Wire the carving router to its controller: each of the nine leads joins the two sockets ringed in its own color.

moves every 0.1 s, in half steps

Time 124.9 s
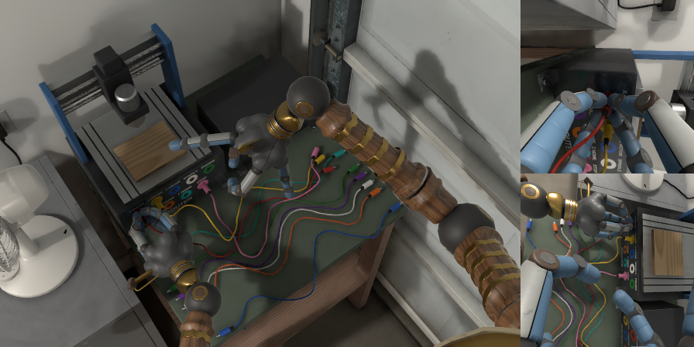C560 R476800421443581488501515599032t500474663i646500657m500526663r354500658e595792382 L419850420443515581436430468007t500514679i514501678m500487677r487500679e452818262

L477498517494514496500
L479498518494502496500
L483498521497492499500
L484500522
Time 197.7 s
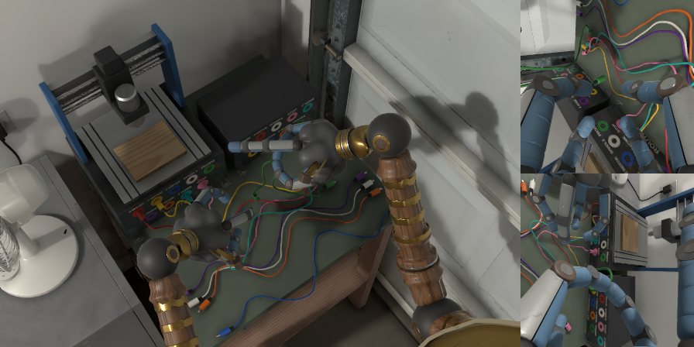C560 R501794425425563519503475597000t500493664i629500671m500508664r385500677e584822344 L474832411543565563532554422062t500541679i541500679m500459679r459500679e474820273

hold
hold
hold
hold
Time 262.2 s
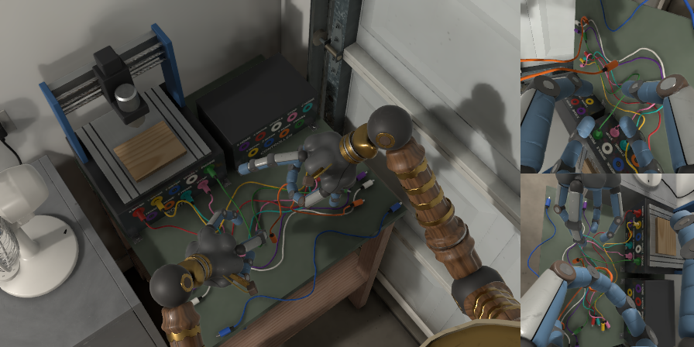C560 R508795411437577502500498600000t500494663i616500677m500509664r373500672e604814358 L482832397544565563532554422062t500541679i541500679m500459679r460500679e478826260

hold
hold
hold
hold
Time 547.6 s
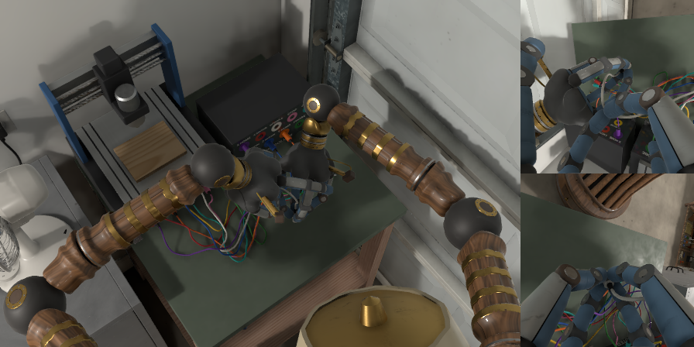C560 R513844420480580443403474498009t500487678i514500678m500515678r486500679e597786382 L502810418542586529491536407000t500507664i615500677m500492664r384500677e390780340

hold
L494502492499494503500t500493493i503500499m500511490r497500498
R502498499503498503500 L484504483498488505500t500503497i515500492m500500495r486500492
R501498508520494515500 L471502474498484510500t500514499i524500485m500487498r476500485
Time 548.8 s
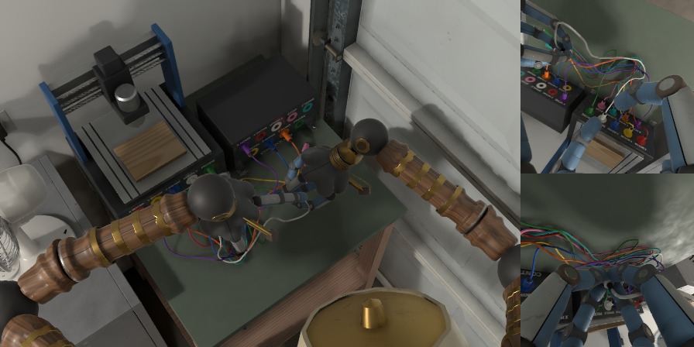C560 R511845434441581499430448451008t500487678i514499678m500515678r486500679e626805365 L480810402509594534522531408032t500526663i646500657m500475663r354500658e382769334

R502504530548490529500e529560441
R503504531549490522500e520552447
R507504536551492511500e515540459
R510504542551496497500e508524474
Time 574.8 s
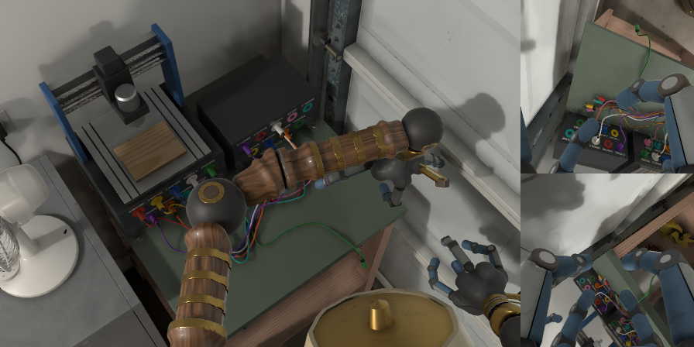C560 R605855396475550583413527458062t500460679i541500679m500541679r460500679e690791264 L561821431486597520520522405040t500530663i646500657m500470663r354500657e473757378

hold
hold
hold
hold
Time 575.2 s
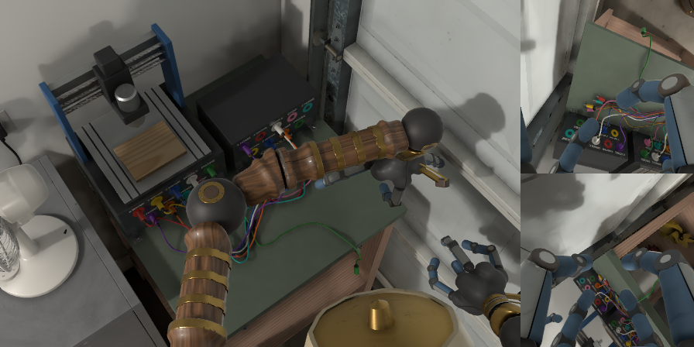C560 R605855396475550583413527458062t500460679i541500679m500541679r460500679e690791264 L561821431486597520520522405040t500530663i646500657m500470663r354500657e473757378

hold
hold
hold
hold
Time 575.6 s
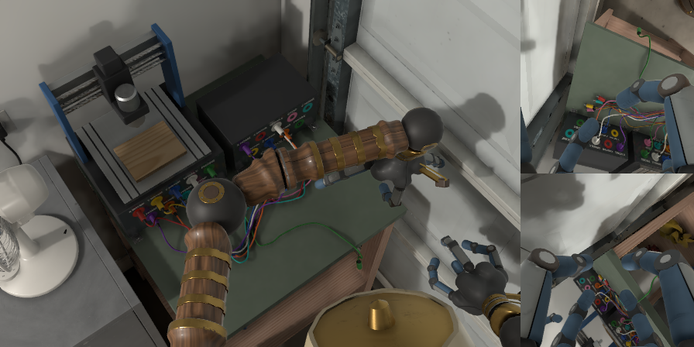C560 R605855396475550583413527458062t500460679i541500679m500541679r460500679e690791264 L561821431486597520520522405040t500530663i646500657m500470663r354500657e473757378

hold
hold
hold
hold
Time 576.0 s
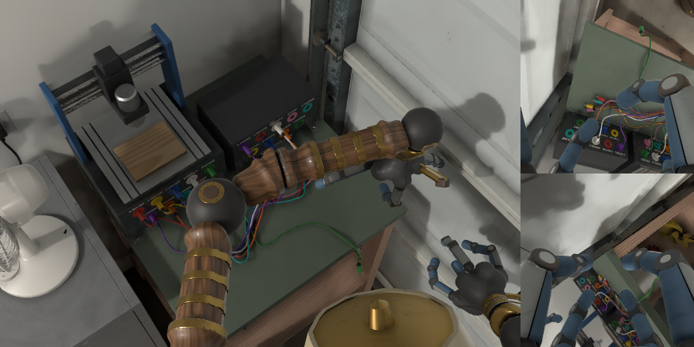C560 R605855396475550583413527458062t500460679i541500679m500541679r460500679e690791264 L561821431486597520520522405040t500530663i646500657m500470663r354500657e473757378

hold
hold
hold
L479518516497496497500t500498500m500502500
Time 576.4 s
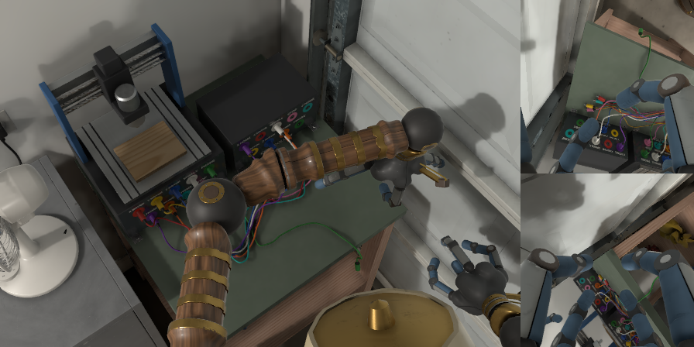C560 R605855396475550583413527458062t500460679i541500679m500541679r460500679e690791264 L561821431486597520520522405040t500530663i646500657m500470663r354500657e473757378

L460540533493494494500t500495500m500505500
L452550541492494492500t500495500m500505500
L454548540492494492500t500495500m500506500
L454546540494494492500t500499499m500502499e483522496
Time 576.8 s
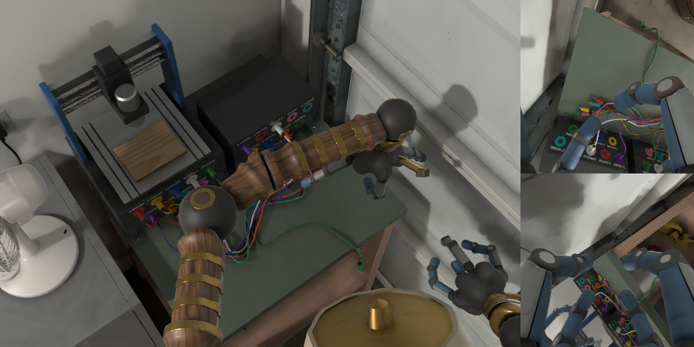C560 R605855396475550583413527458062t500460679i541500679m500541679r460500679e691791264 L552831440490599513525515404029t500524663i646500657m500475663r354500657e469764377

L455546537494494492500t500496498i497500503m500506497r503500503
R498498496 L456544539492494492500t500499499i500500501m500502499r500500501
L456548539492494492500t500496498i496500503m500506497r504500503
L456546539493492494500t500500501i501500499m500499501r499500499
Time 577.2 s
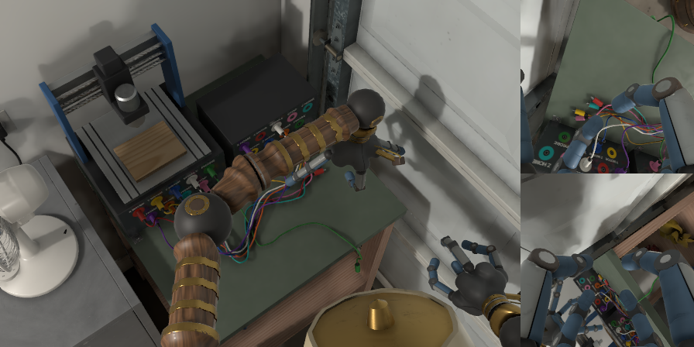C560 R605855395475550583413527458062t500460679i541500679m500541679r460500679e690791263 L543842449495600506530507405022t500521661i644500660m500479661r356500659e466769377

L454546540495492493500t500499500i501500499m500502499r499500499
L455546537495494493500t500501502m500498502r497500497
L458542534495494493500t500501501i505500496r495500496
L474526520
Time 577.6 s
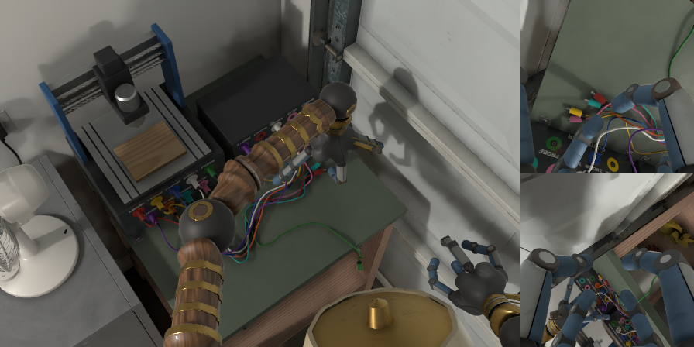C560 R605855395475550583413527458062t500460679i541500679m500541679r460500679e690791263 L534853457500600500536500407022t500521663i643500660m500479662r358500661e468773376

Li503500497
L499496498500500500500
L498496496500500500500
hold
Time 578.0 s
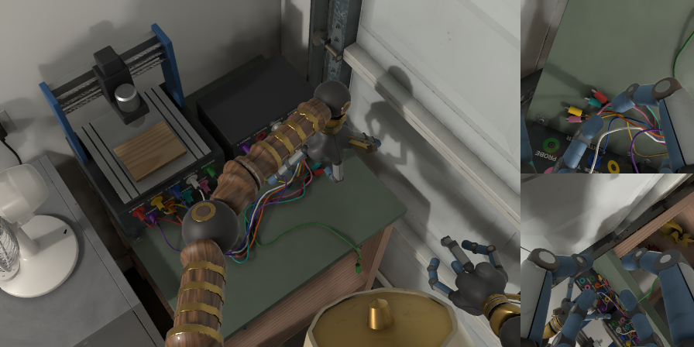C560 R605854395475550583413527458062t500460679i541500679m500541679r460500679e690791263 L533854458500600500536500407023t500522663i646500657m500479663r355500659e469773375

hold
hold
hold
hold
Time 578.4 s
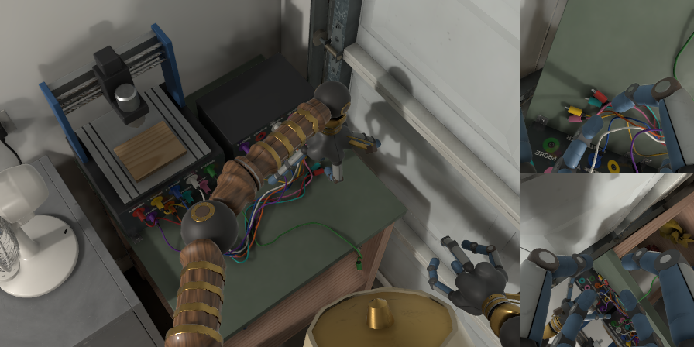C560 R605855395475550583413527458062t500460679i541500679m500541679r460500679e690791263 L532854458500600500536500407023t500522663i646500657m500479663r355500659e469774375

L496516502500494500500
L492536506500490500500e525508498
L490542507500490500500
L492536506502492499500
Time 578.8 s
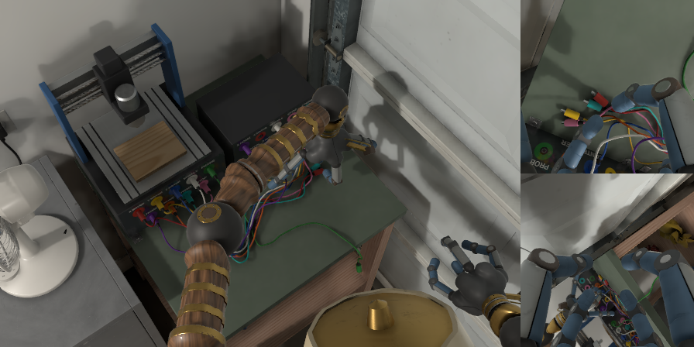C560 R605855395475550583413527458062t500460679i541500679m500541679r460500679e691791263 L531860460500600500541500409023t500522663i646500657m500479663r355500659e472775375

L496532500502494499500
L495528498
L496524500
L497524499
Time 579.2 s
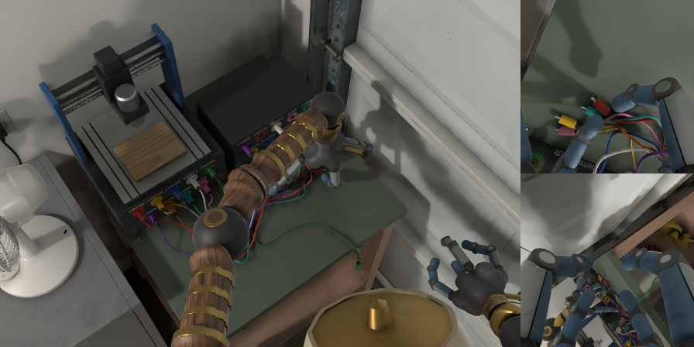C560 R605854395475550583413527458062t500460679i541500679m500541679r460500679e691791263 L531867461500600500544500410023t500522663i646500657m500479663r355500659e474778374

L498524496
L499522494
L501516493
L501514488
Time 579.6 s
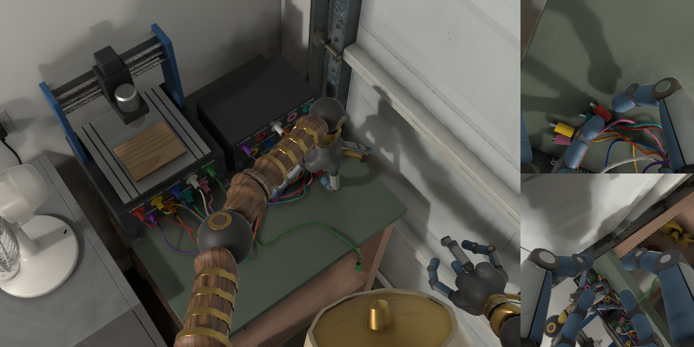C560 R605854395475550583413527458062t500460679i541500679m500541679r460500679e690791264 L531871461500600500544500410021t500522663i646500657m500481659r355500659e476780373

L502514486m500496504
L502516486m500494507
L504516483m500493508r498500498
L504514483t500497500m500494508r499500499
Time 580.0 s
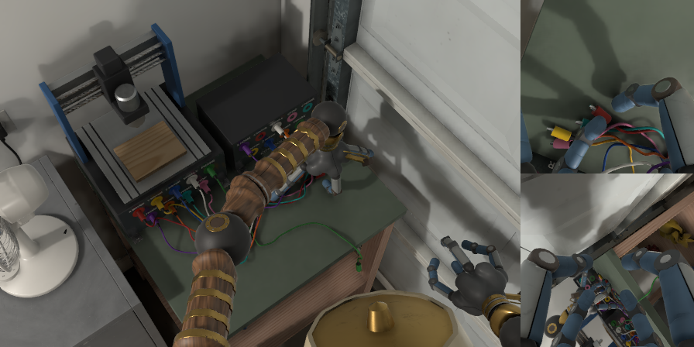C560 R605854395475550583413527458062t500460679i541500679m500541679r460500679e690791264 L532872459500600501544501410018t500522663i646500657m500484656r355500658e474781373

Lt500495500m500497507
Lt500495500
Lt500495500m501497507
Lt500495500m501496508
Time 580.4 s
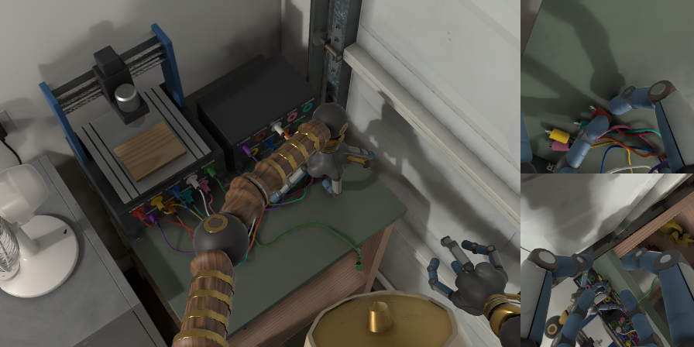C560 R605855395475550583413527458062t500460679i541500679m500541679r460500679e690791264 L532872458500600501544501410008t500516663i646500657m499488655r355500659e474782373

Lt500495500
Lt500495500m501496508
Lt500495500m501496508
Lt500495500
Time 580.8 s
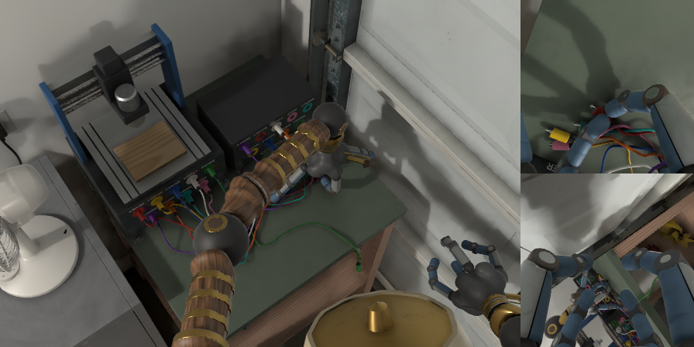C560 R605854395475550583413527458062t500460679i541500679m500541679r460500679e690791264 L532872458500600501544501410000t500509663i646500657m499490655r355500659e474782373

Lt500495500m501496508
Lt500495500m501496508
Lt500494500
Lm501497507
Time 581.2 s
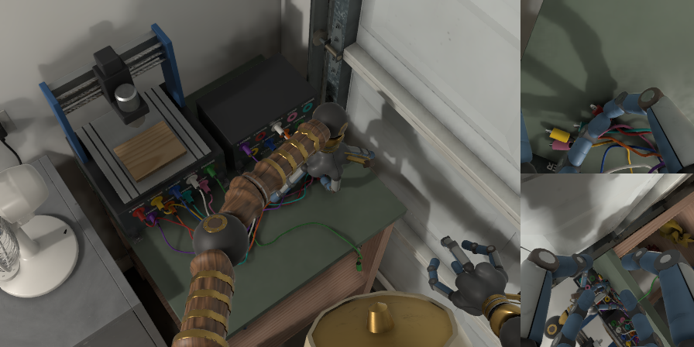C560 R605854395475550583413527458062t500460679i541500679m500541679r460500679e691791264 L532872458500600501544501410000t500506666i646500657m499491656r355500659e474782373

hold
hold
hold
L499500492m501498506
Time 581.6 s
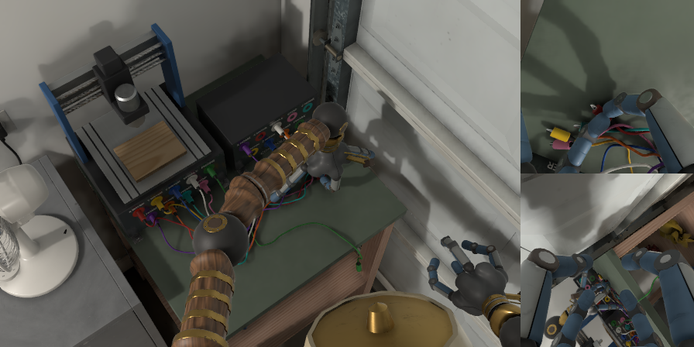C560 R605854395475550583413527458062t500460679i541500679m500541679r460500679e690791264 L532872458500600501544501410000t500506666i646500657m499490657r355500659e474782373

L499486492t500506497m501496506r498500498
L497478497t500510497m501490506r497500497e502484505
L496474502t500511499m500487504
L495482502t500510499
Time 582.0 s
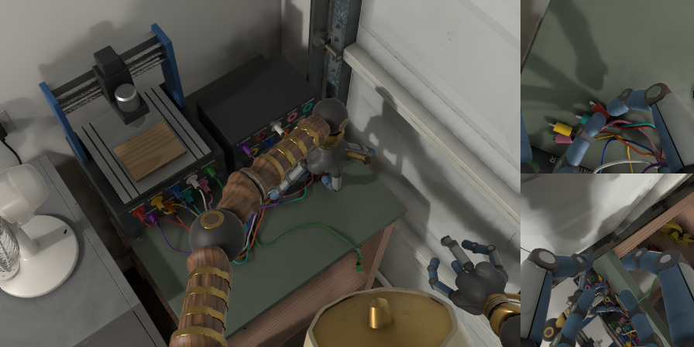C560 R605855396475550583413527458062t500460679i541500679m500541679r460500679e691791263 L532868458500600501544501410013t500514664i646500657m500482664r355500659e472779374

L496494500m500497499
L496498502m500501499
L496498502m500502499
hold
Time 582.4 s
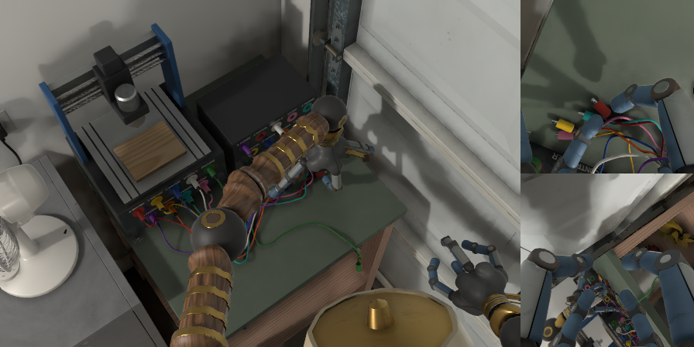C560 R605854395475550583413527458062t500460679i541500679m500541679r460500679e690791263 L532868459500600500544500410022t500520663i646500657m500479663r355500659e473779374

hold
hold
L497506499
L496514500
L496518500
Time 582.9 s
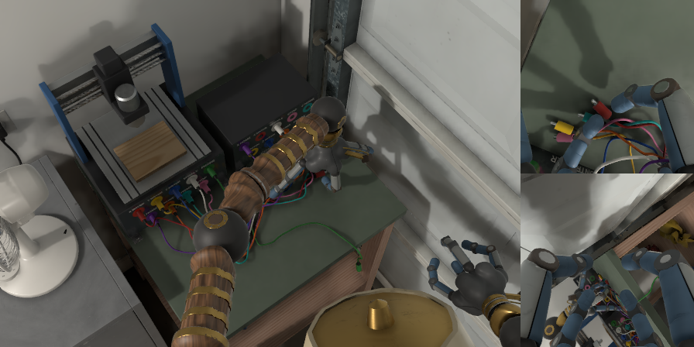C560 R605854395475550583413527458062t500460679i541500679m500541679r460500679e690791263 L531870460500600500544500410022t500520663i646500657m500479663r355500659e474779374

L497520499
L498518496
L498518495
L497516497
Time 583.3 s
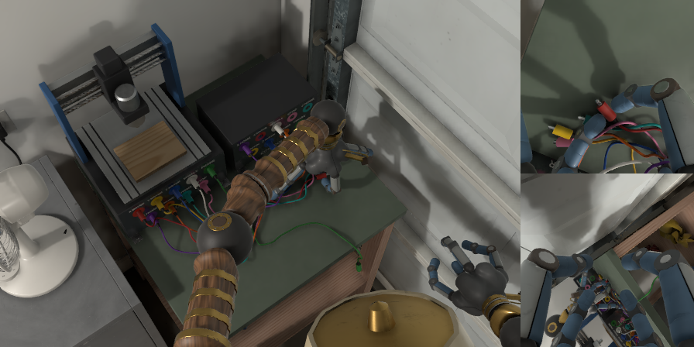C560 R605854395475550583413527458062t500460679i541500679m500541679r460500679e690791263 L531872460500600501544501410016t500520663i646500657m501485658r355500659e475781373

L495514498t500497500m499497505r499500498
Lt500495500m499499505
Lt500495500
Lt500495500m499498505
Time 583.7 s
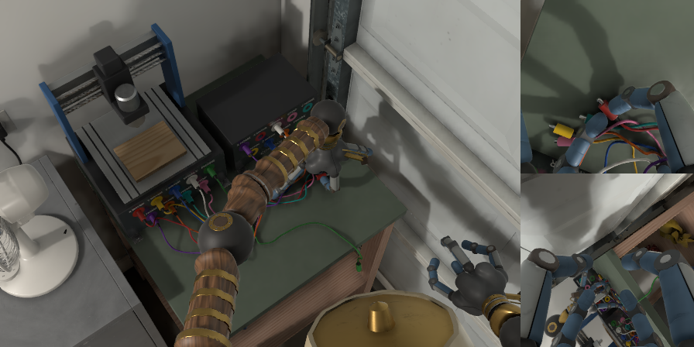C560 R605855395475550583413527458062t500460679i541500679m500541679r460500679e690791264 L531872461500600502544502410008t500516663i646500657m501488657r358500661e476781373

Lt500499499m499495504
L496512495t500496497i496500503m498499503r498500498
Li493500506r501500500
Li493500506r501500501
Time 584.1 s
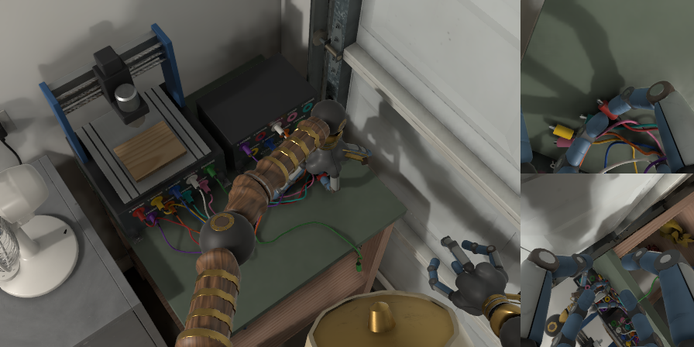C560 R605854395475550583413527458062t500460679i541500679m500541679r460500679e690791264 L531872460499600501543501410007t500516663i641500661m501490656r360500663e477781373

Li494500505r501500501
Li494500504
Li495500503r501500501
L495510493
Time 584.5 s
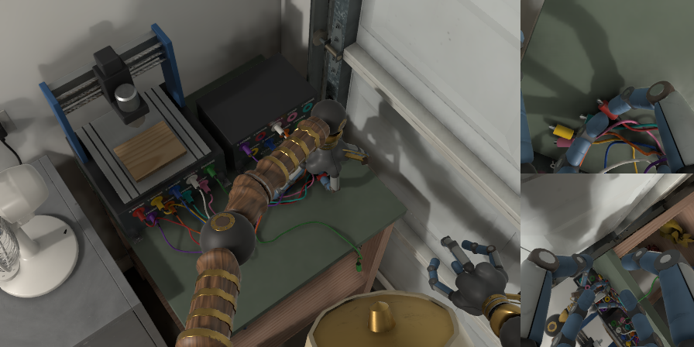C560 R605854395475550583413527458062t500460679i541500679m500541679r460500679e690791264 L531872460499600501543501410007t500516663i634500666m501490657r360500663e477780373

L499510487
L502508479
L503508472
L506508469
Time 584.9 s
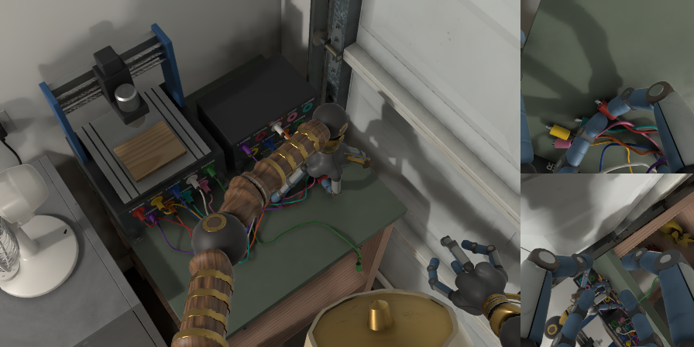C560 R605855395475550583413527458062t500460679i541500679m500541679r460500679e690791264 L532872457499600501543502410008t500514662i634500667m501487660r360499663e473782373

L507508466i500500501m499501501
L511510465t500497498i499500501m499502499r501501501
L508508468t500496498i496500503m499504498r502501502e491506500
L507504475i497500502r503502502
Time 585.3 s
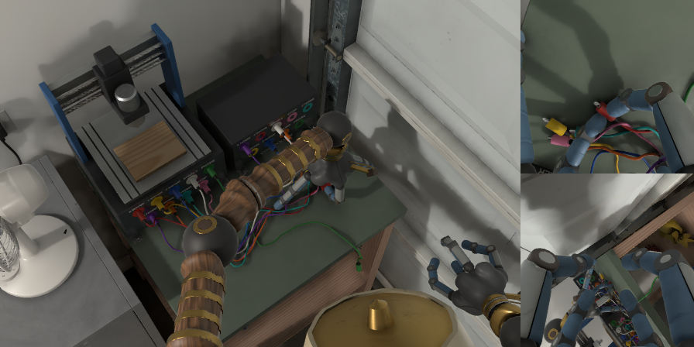C560 R605854395475550583413527458062t500460679i541500679m500541679r460500679e690791264 L534873452499600501543501410008t500513662i634499667m500485662r360498663e468783373

L504504483t500499499i500501500m500503498r501502501
Lt500504500i506501496m500499500r496502497
Lt500506501i510501492m500496501r493501494
Lt500506502i511501491m500495502r494501494
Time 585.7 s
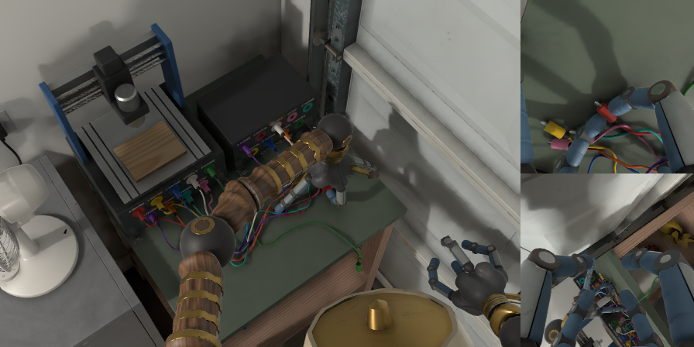C560 R605855395475550583413527458062t500460679i541500679m500541679r460500679e690791264 L535873451500600500543500410014t500517662i640500662m500484661r358500661e467784372

Lr494500494
Lm499497502r494501494
L497498499m499497501r492501493
L497500499t500497500m500502501r495500495
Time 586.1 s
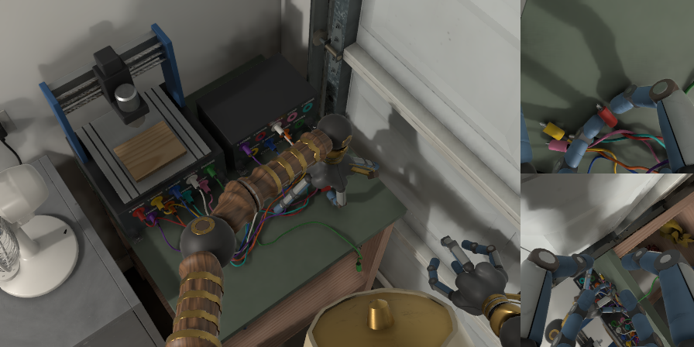C560 R605854395475550583413527458062t500460679i541500679m500541679r460500679e690791263 L535874451500600500544500410019t500519663i646500658m500480663r353500657e467784372

L497500499t500495500m500505500r498500498
Lt500495500r501500501
Lt500495500m500505500
Lt500498499m500503498
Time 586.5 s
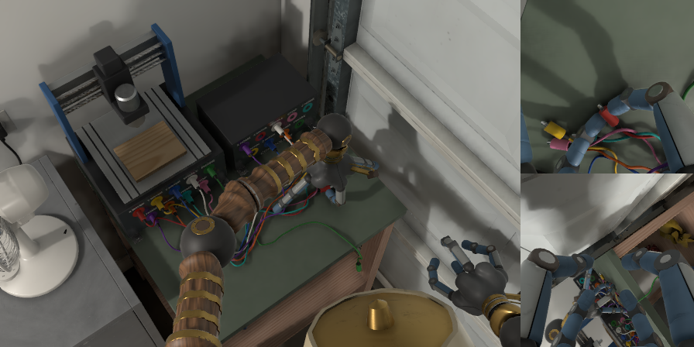C560 R605854395475550583413527458062t500460679i541500679m500541679r460500679e690791263 L534874451500600500544500410011t500514664i646500658m500484664r353500657e467784372

Lt500495496i495500504m500508494r504500504
Lt500492494i493500506m500513491r507500506
Lt500492494i492500506m500514491r508500506
Li492500506r508500506
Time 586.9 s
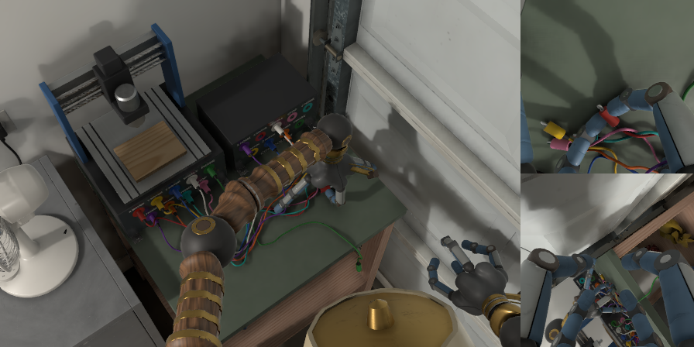C560 R605854395475550583413527458062t500460679i541500679m500541679r460500679e690791264 L534874451500600500544500410009t500513663i639500663m500485663r358500661e467784372

Li492500506r508500506
Li492500506r508500506
hold
Li492500505r508500506
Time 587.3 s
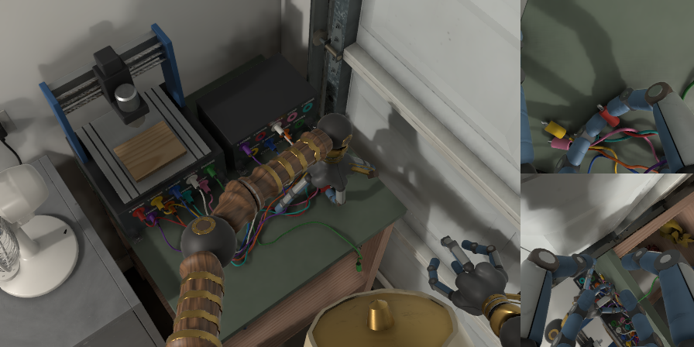C560 R605854395475550583413527458062t500460679i541500679m500541679r460500679e690791264 L535873451500600500544500410009t500513663i636500666m500485663r359500662e467784372

hold
L499494494i492500505
L500482491500502500500
L504474485500506500500i492500505r508500506
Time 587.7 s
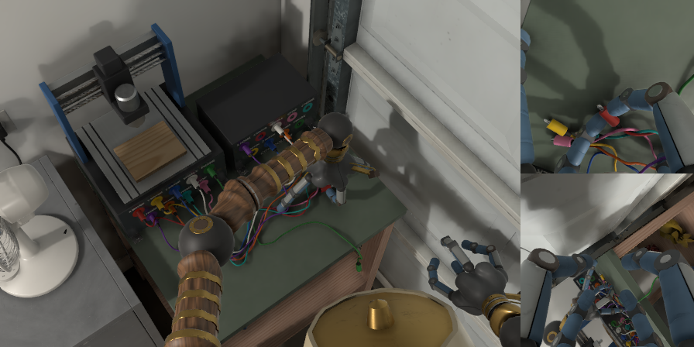C560 R605855396475550583413527458062t500460679i541500679m500541679r460500679e690791264 L535871450500600500542500409009t500513663i629500670m500485663r365500666e466783373

L509472476500508500500i492500505r508500505
L513474466500512500500i491500505r508500505
L518476457499516498500i492500504r508500505
L520480452499520498500i494500503r508501505
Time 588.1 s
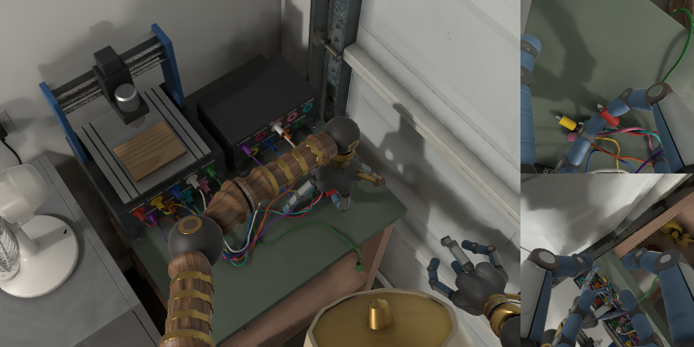C560 R605854395475550583413527458062t500460679i541500679m500541679r460500679e690791263 L538866442500600501533500405009t500513663i619500676m500485663r374499672e461783372

L523486448500520500500i496500502r509501505e489498500
L523492448498520501500e496498500
L523498448498520501500e499504498
L525506447497520499500e500510496
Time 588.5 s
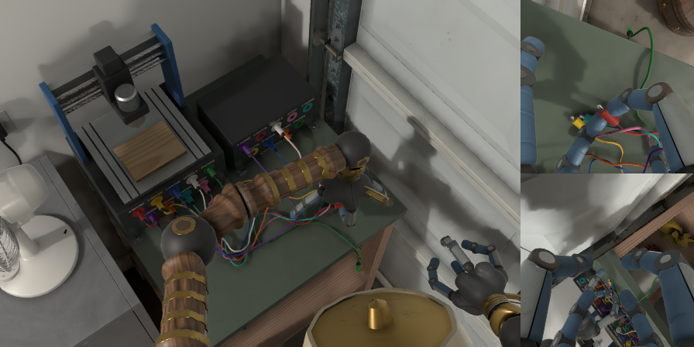C560 R605855396475550583413527458062t500460679i541500679m500541679r460500679e690791264 L543865432499600501516501401009t500513663i616500677m500485663r378496674e458783372

L525512447499520498500e500514496
L524518450499516498500e502516495
L520522456499514498500e507516495
L515522465499510498500
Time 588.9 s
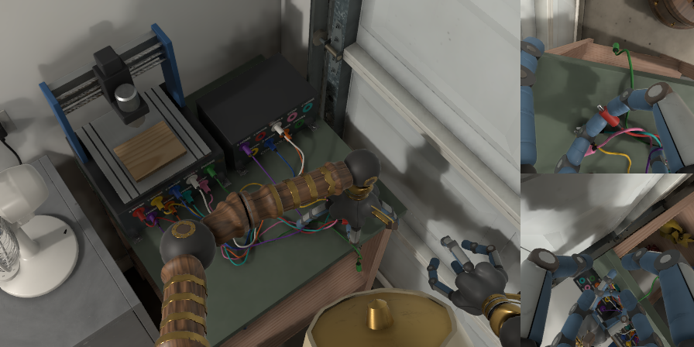C560 R605854395475550583413527458062t500460679i541500679m500541679r460500679e690791263 L548869423500600501502501400009t500513663i616500677m500485663r375495673e457785371

L512526473499506498500r506504503
L510522483t500494495i503500498m500510492r504505502
L506512489499498498500t500502498i515500491m500501496r494506497
Lt500509500i521500488m501493499r486507490
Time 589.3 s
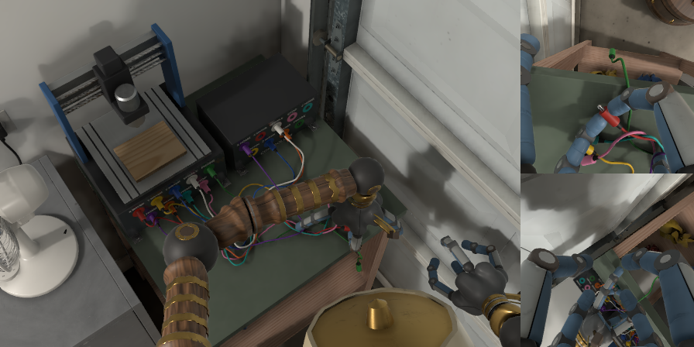C560 R605855395475550583413527458062t500460679i541500679m500541679r460500679e690791263 L549872420498600500498500400011t500516662i625500672m500485661r365495666e459787371

Lt500510501i522500486m501490501r486506489
Lt500509501i517500488m500490502r490504491
Lt500504500m500495501r494503495
Lt500501500
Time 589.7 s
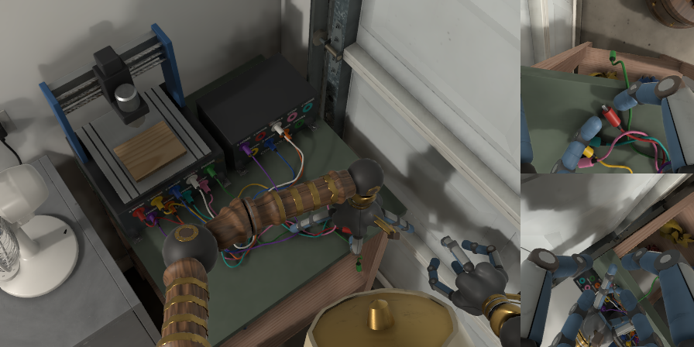C560 R605854395475550583413527458062t500460679i541500679m500541679r460500679e690791263 L549872420500600500499500400031t500525663i645500658m500475663r351500654e458788370

hold
Lr502501501
Lr503501502
Lr503501503
L499498498
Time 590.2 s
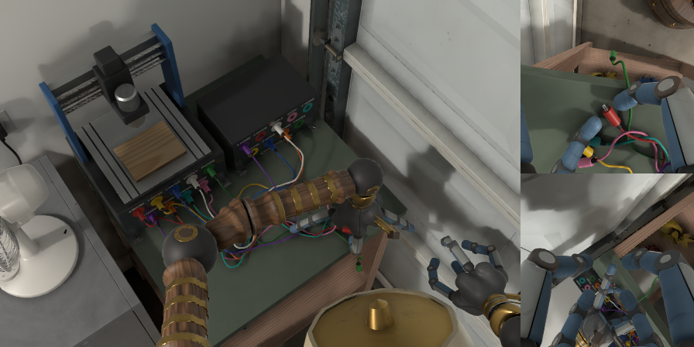C560 R605855395475550583413527458062t500460679i541500679m500541679r460500679e690791263 L549872420500600500500500400030t500525663i646500658m500475663r352501655e458788370

L499478498r503501503
L499446498r504501503
L495426498r503500503e493464514
L492422497t500499500e490462513
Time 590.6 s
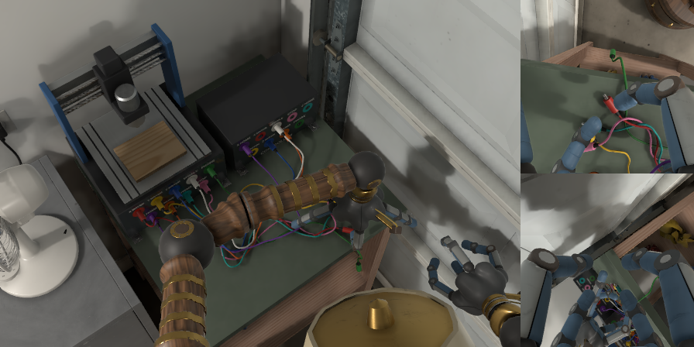C560 R605855395475550583413527458062t500460679i541500679m500541679r460500679e690791263 L549863420500600500500500400030t500525663i646500658m500475663r354501657e456784372

L486424498503500501500t500495500m500505500r500499500e485462511
L476430495503500503500t500495500
L465434496504500505500t500495500m500505500
L458436494505500507500t500496500m500505500
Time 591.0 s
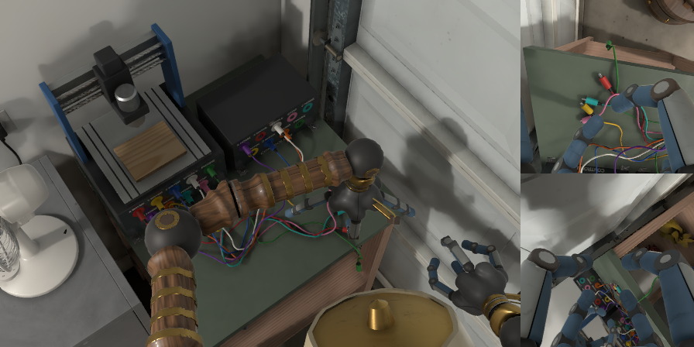C560 R605855395475550583413527458062t500460679i541500679m500541679r460500679e690791264 L544847420499600503500503400021t500520663i646500658m500480663r355500658e450776373

L453438492507500506500t500498498i499500501m500503498r501500501
L449440494507498506500t500498500i500500499m500502500r499500500e461466500
L449442494507498506500t500498499i499500501m500503498r501500501e463460501
L449442494507500506500t500495498i495500504m500507496r506500505
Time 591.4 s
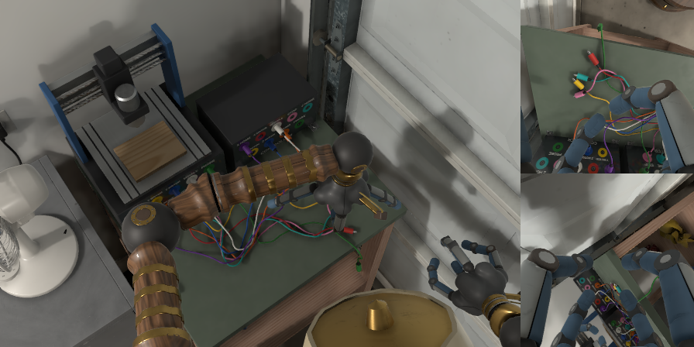C560 R605855395475550583413527458062t500460679i541500679m500541679r460500679e690791263 L534834419495599509500509400014t500517662i645500658m500483662r354500658e441769373

L463456495504500505500t500499500i501500500m500501500r501500500
L482480495502500504500t500502501m500498502r497500497
Lr496500497
hold
